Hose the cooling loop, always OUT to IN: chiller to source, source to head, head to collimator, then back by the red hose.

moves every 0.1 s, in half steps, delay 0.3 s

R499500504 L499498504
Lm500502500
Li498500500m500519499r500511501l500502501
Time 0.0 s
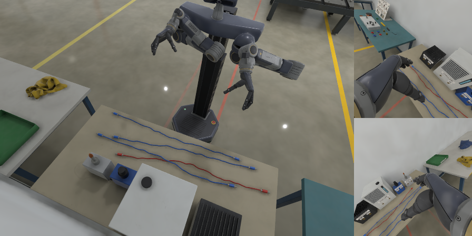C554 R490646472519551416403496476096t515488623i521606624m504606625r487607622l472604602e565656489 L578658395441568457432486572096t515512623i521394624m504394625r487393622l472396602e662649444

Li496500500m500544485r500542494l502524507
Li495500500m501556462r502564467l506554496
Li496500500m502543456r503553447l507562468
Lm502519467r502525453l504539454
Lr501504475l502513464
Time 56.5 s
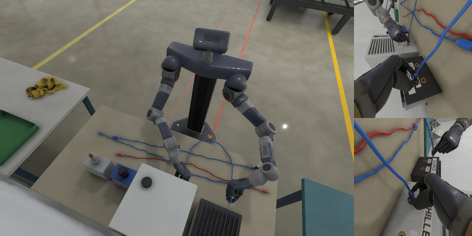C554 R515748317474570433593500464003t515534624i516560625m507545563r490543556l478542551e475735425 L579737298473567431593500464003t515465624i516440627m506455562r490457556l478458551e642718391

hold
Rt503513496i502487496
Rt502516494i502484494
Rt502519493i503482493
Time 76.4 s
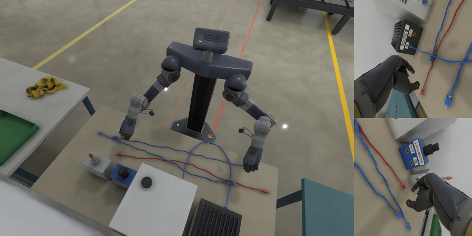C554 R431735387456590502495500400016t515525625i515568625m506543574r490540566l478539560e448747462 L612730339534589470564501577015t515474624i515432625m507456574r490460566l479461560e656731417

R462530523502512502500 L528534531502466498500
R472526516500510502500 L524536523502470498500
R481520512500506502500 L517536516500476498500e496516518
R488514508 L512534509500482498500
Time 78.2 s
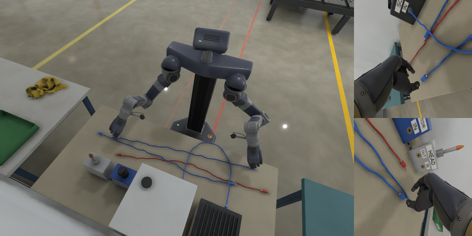C554 R415746397456589510477500403016t515525625i515568625m506543574r490540566l478539560e452754470 L624746350544589490523499597015t515474624i515432625m507456574r490460566l479461560e654741427

R513504499503500515500 L502504500497500495500
R519508496506500522500 L502504500497500493500
R522514494507498526500 L502506502498500491500
R519522496506498528500 L502512502497500487500
R515532497506500530500 L502516500496500483500
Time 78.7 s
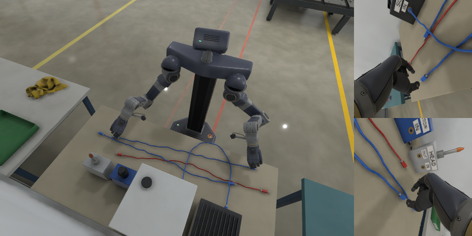C554 R417747396449585512477500403016t515525625i515568625m506543574r490540566l478539560e454755471 L624747350546588489523500597015t515474624i515432625m507456574r490460566l479461560e654741427

R508538500505500526500 L502518500496500483500
R504538501502500517500e526520524 L504518501496500483500
R500532502502500511500 L503518503497502485500
R497524503 L502516502497502487500
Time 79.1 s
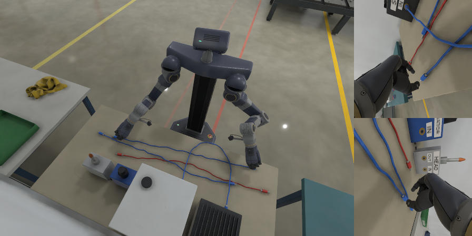C554 R420752395432572516478500402016t515525625i515568625m506543574r490540566l478539560e461761474 L625750349556582487522500597015t515474624i515432625m507456574r490460566l479461560e654742428

R491516504500500502500 L502516502497500487500
R485508505 L502516502496500489500
R480504506 L500516502498500489500
R480500508 L500518502498500491500
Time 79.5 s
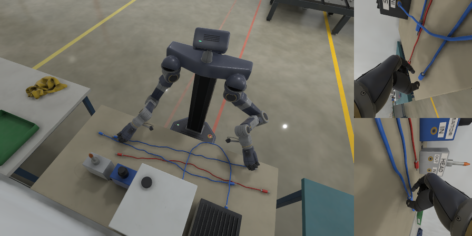C554 R420758395428567516478500402016t515525625i515568625m506543574r490540566l478539560e464763478 L626754349564575485523500597015t515474624i515432625m507456574r490460566l479461560e653743430

R480500506 L500518502498500491500
R480502506 L502518502497500493500
R487502505 L500516502499500496500e503500505
R493504505i500500501 L500510502499500496500
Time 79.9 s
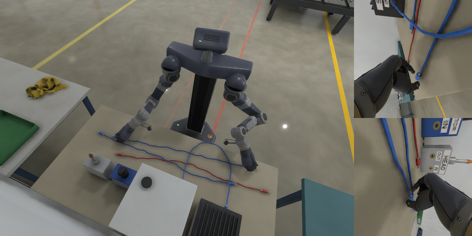C554 R415759396427567516478500403016t515525625i515568625m506543574r490540566l478539560e464763479 L626758349570570483523500597015t515474624i515432625m507456574r490460566l479461560e653744432

hold
L500502502
Lt501494499i501505499m500500499r500500499l500500499
Lt501489498i501510498m500500497r500500497l500500497
